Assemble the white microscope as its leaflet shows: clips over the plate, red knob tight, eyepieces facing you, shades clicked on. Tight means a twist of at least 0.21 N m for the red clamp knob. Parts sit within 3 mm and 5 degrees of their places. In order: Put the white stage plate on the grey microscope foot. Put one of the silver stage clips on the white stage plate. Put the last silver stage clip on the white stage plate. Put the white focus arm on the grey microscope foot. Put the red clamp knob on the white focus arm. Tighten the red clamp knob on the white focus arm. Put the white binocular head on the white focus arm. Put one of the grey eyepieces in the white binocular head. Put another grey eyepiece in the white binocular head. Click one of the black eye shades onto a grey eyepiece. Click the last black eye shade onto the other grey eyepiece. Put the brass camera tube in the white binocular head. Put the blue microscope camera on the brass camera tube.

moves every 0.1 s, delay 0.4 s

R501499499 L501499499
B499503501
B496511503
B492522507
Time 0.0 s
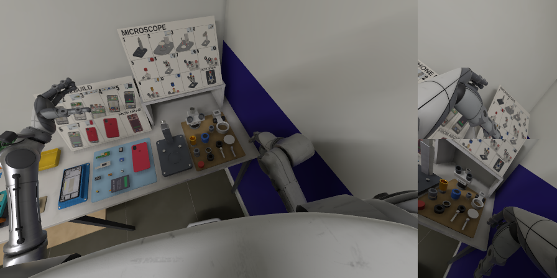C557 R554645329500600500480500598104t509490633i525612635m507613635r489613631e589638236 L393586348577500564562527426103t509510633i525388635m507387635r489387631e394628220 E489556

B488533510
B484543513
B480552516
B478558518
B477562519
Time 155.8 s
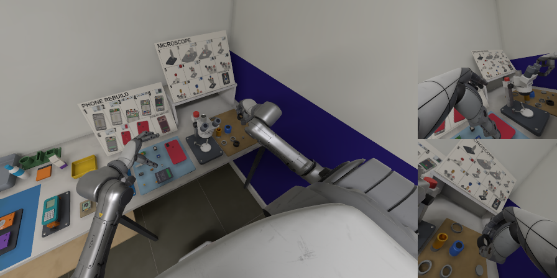C550 R543632400493593535478464591028t515529634i525572635m506574635r489547560e606621295 L448627340548573549510550414103t509510633i525388635m507387635r489387631e420640215 E471550

R471467470503514506500t504539484
R469470468503512505500t503539484
R466475466502510504500t503539484e453507513
R464480466501509503500t503539484e451506511
R462487466501508503500t503539484e439510498
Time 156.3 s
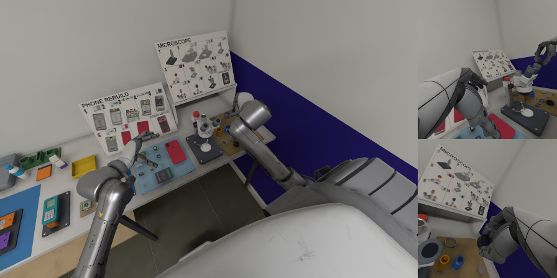C550 R533614389492590543508457590028t515529634i525572635m506574635r489547560e587632296 L448627340548573549510550414103t509510633i525388635m507387635r489387631e420640215 E471550

R461493466501506502500t503539484e440510489
R460501468500504501500t503539484e459506491
R462508473500503501500t503539484e475502493
R470514482t503539484e485503491
R479516490t503539484e492504490
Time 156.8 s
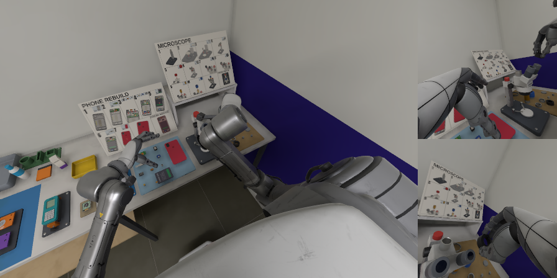C550 R515603371493587549529455584028t515529634i525572635m506574635r489547560e561637298 L448627340547573549510550414103t509510633i525388635m507387635r489387631e421640214 E471550

R487513496t503539484
R494507499t503539484
Rt503539484
R500500499t503539484
Rt503539484
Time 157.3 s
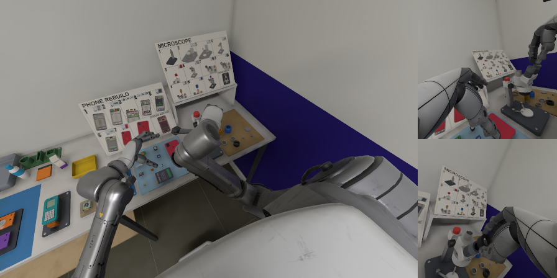C550 R501608361494587550533454583028t515529634i525572635m506574635r489547560e549640293 L448627340548573549510550414103t509510633i525388635m507387635r489387631e421640215 E471550

Rt503539484
Rt503539484
Rt502539484
Rt502539484
Rt502539484
Rt502539484
R501500499t502539484
Rt502539484
Rt502539484
Rt502539484
Rt502539484
R501500499t502539484
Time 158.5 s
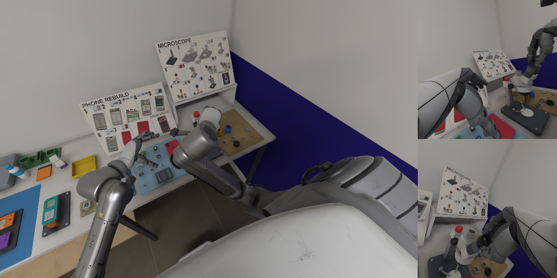C550 R500609362494587549533455583028t515529634i525572635m506574635r489547560e549640292 L448627340548573549510550414103t509510633i525388635m507387635r489387631e421640215 E471550

R500501500501500501500t502539484
R500502501t502539484
R500503501t502539484
R500503501t502539484
R499503501t502539484
R499503501t501539484
R499504501t501539484
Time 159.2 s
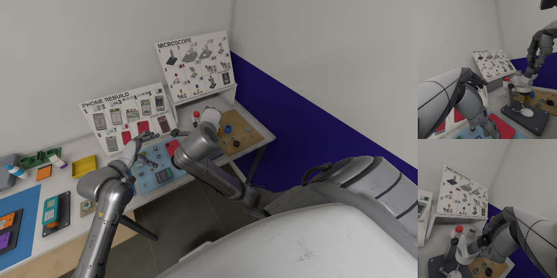C550 R500610362493586550533455583028t515529634i525572635m506574635r489547560e550641291 L448627340548573549510550414103t509510633i525388635m507387635r489387631e421640215 E471550

R500504501t501539484
Rt501539484
Rt501539484
Rt501539484
Rt501539484
